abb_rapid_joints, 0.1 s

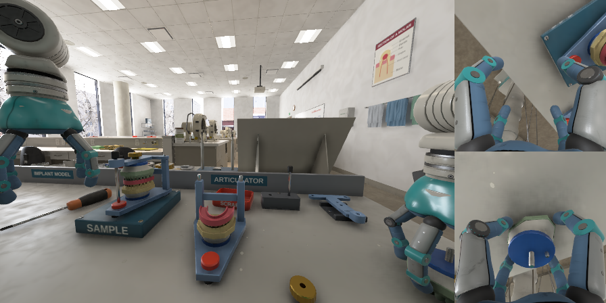R joints 87 83 -95 137 -93 68 64, 324 -296 23, 0 1 -100, -99 -12 0, 72, tips 0 -40 123, 48 0 123, 0 45 123, -37 0 123. L joints 110 71 -101 114 -70 74 60, 425 257 129, 0 -1 -100, 100 3 0, 96, tips 0 55 123, 54 0 123, 0 -54 123, -55 0 123. Torso joints 387. Base. Camera 169 -7 202, 99 -7 -11, -7 -100 0
T_ROB_R: MoveAbsJ [87.1,82.9,-95.1,136.8,-93.4,68.1,64.5], vmax, fine, tool0;
T_ROB_R: g_MoveTo 72.0;
T_ROB_R: Set_thumb [0.0,-39.9,123.1];
T_ROB_R: Set_index [48.3,0.0,123.0];
T_ROB_R: Set_middle [0.0,45.4,123.1];
T_ROB_R: Set_ring [-36.9,0.0,123.2];
T_ROB_L: MoveAbsJ [110.0,71.3,-101.1,113.6,-70.3,73.6,59.5], vmax, fine, tool0;
T_ROB_L: g_MoveTo 95.8;
T_ROB_L: Set_thumb [0.0,54.9,123.1];
T_ROB_L: Set_index [54.2,0.0,123.0];
T_ROB_L: Set_middle [0.0,-54.4,123.1];
T_ROB_L: Set_ring [-55.2,0.0,123.3];
Set_torso [386.9];
Set_base [0.0,0.0,0.0];

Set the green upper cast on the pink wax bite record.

T_ROB_R: g_MoveTo 67.9;
T_ROB_R: Set_thumb [0.0,-34.9,123.1];
T_ROB_R: Set_index [48.4,0.0,122.9];
T_ROB_R: Set_middle [0.0,46.5,123.1];
T_ROB_R: Set_ring [-32.0,0.0,123.2];
T_ROB_L: g_MoveTo 96.0;
T_ROB_L: Set_thumb [0.0,54.9,123.2];
T_ROB_L: Set_index [54.7,0.0,122.6];
T_ROB_L: Set_middle [0.0,-54.7,123.1];
T_ROB_L: Set_ring [-55.6,0.0,123.1];
Set_base [-0.1,0.0,0.0];
